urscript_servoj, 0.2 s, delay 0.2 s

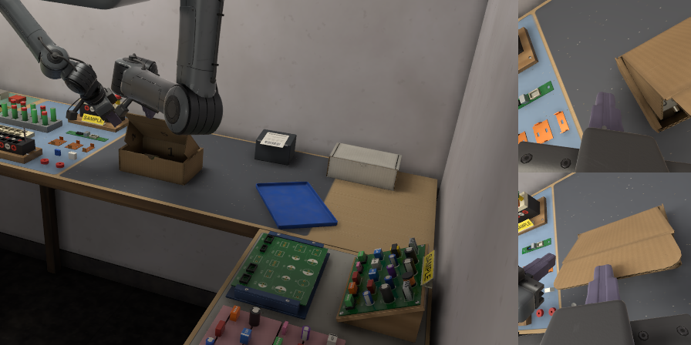R joints -17 9 -56 111 47 -44 11, 330 18 216, 64 21 -74, -1 -96 -28, 0. L joints 54 44 -125 103 20 -50 59, 403 178 136, 62 -13 -77, -55 -77 -31, 0. Torso joints 774. Base. Camera -976 -685 736, 87 25 -42, 31 -95 9
servoj([-0.2896, 0.1579, -0.9712, 1.9318, 0.8143, -0.7757, 0.1989]) # right
rq_move(255) # right
servoj([0.9379, 0.7592, -2.1837, 1.8010, 0.3567, -0.8719, 1.0320]) # left
rq_move(255) # left
set_torso([0.774])
set_base([0.000, 0.000, 0.0000])

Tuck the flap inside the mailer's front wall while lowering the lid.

servoj([-0.2899, 0.1588, -0.9705, 1.9317, 0.8128, -0.7760, 0.2001]) # right
servoj([1.1076, 0.5360, -2.0251, 1.5848, -0.4923, -0.6956, 1.0384]) # left
set_base([0.000, 0.000, 0.0001])
